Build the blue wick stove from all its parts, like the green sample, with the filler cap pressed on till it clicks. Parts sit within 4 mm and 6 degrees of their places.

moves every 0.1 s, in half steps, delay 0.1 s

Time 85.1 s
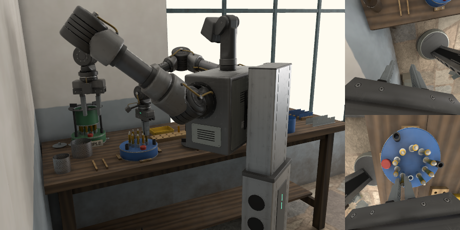C515 R468627612500600500439500580010e516536645 L429576522500600500600500502041e446502463

R500510500500500500510
R502506500500500500508
hold
hold
R500500500
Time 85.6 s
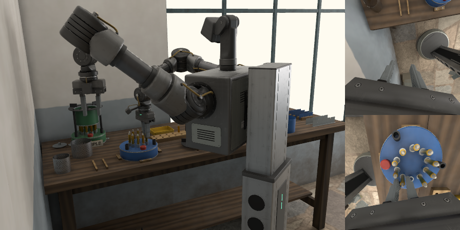C515 R468629612500600500439500580018e515537645 L429576522500600500600500502041e446502463

hold
hold
hold
hold
hold
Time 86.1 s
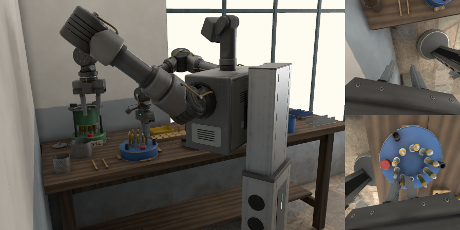C515 R468629612500600500439500580018e515537645 L429576522500600500600500502041e446502463

hold
hold
hold
R500478500
R502454502
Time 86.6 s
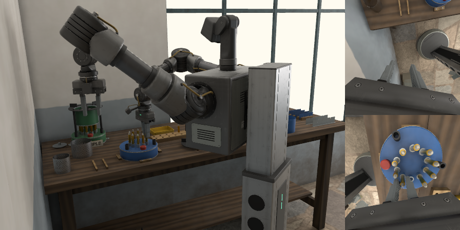C515 R468629612500600500439500580018e515537645 L429576522500600500600500502041e446502463

R507426511500504500500e524438500
R516418527500510500508e537424505
R533440557500522500500e553444534
R551480584500532500500e562482563
R559508601500538500500e567506577
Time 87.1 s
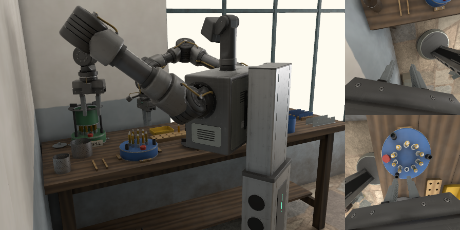C515 R471614618500600500445499584026e522525647 L429576522500600500600500502041e446502463

R559518605500538500500
R561522603500538498500
R561520601500538498500
R559518597500538500500
R559520601500538500500
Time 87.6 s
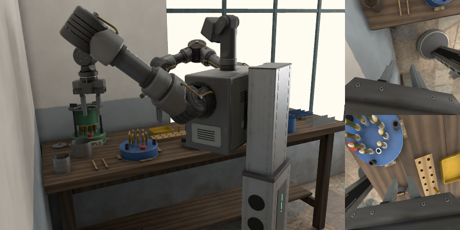C515 R486617643500600500475500597026e539528665 L429576522500600500600500502041e446502463

R561520601500538500500
R561520601500538500500e570516540
R559520599502538500500
R557520598502536500500
R554528592500534500500
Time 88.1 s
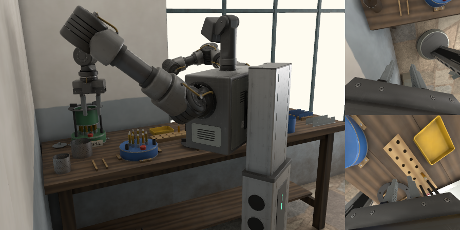C515 R500622668500600500508500600026e558533677 L429576523500600500600500502041e446502463

R547536580500530500500
R531540554500520500500
R514536525502510500500
R502522504
hold
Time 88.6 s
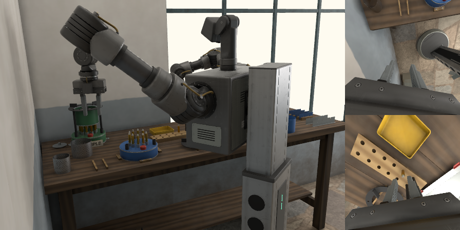C515 R510631684500600500529500596026e567540682 L429576523500600500600500502041e446502463

hold
hold
hold
R500520500
R498540500
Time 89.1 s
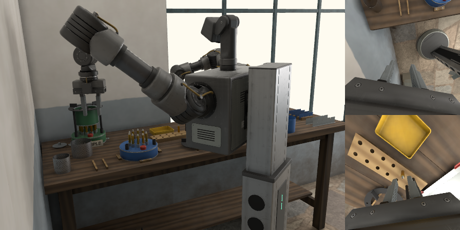C515 R510632684500600500529500596026e567541682 L429576522500600500600500502041e446502463

R500550500
R500544502
R500526500
hold
R500500500500500500500
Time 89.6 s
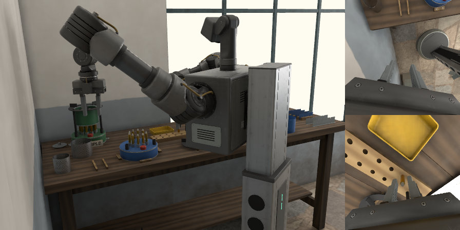C515 R510641684500600500529500596026e565546683 L429576523500600500600500502041e446502463

R500500500500500500474
hold
hold
hold
R502496500e500490498
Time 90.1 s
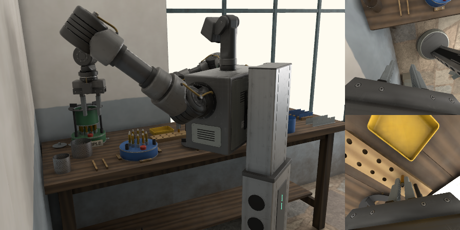C515 R510641684500600500529500596011e565546683 L429576522500600500600500502041e446502463

R502480500
R498458498
R493432489500502500500
R486418477500508500500
R468430451500516500500
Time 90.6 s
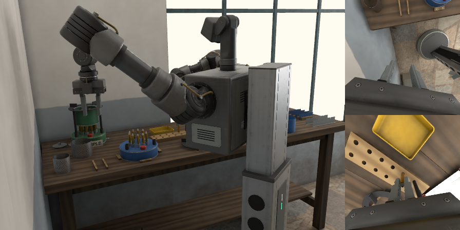C515 R509634684500600500529500596010e566541682 L429576522500600500600500502041e446502463

R452452428500522498500
R442474413500528498500e435478471
R440482409498530500500e431470464
R440488407498530500500e430474460
R440486405500530500500e428484458
